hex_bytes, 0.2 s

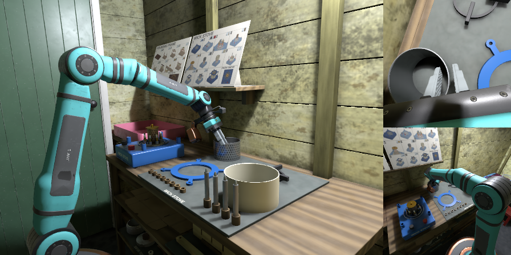R 139 289 1139, 46 87 -21, -42 0 -91, 23. Camera 391, -1 18 98, 100 4 0

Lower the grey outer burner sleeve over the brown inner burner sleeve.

7DA7FD84B800800800CAC
